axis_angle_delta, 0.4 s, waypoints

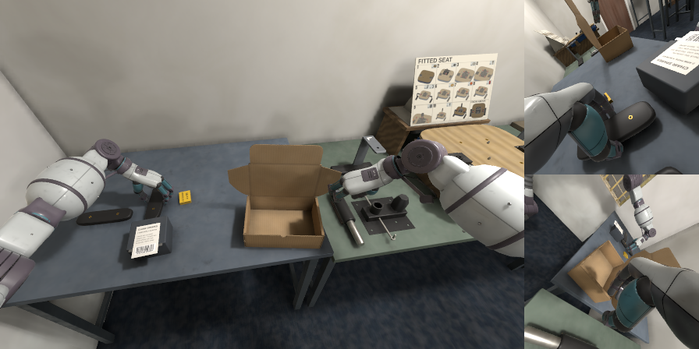R 658 -228 172, 37 4 -93, -13 99 -1, 35, tips 21 30 153, 30 85 154, 6 85 154. L 705 483 29, 0 1 -100, -19 98 1, 51, tips 21 -20 153, 33 -91 155, 9 -92 154. Base. Head 5 44. Camera 151 7 739, 72 6 -70, 9 -100 0

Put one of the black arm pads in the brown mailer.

right position: 0.0 0.0 0.1; rotation: 0.00 -1.00 -0.02 0.1; gripper: 3.5; thumb: 0.0 0.0 0.0; index: 0.0 0.0 0.0
left position: -0.2 -0.4 8.4; rotation: 0.19 -0.17 0.97 1.8; gripper: 3.6; thumb: 0.2 -2.4 -0.4; index: -0.2 1.5 -0.3; middle: 0.0 1.1 -0.3
base: 0.0 0.0 0.0
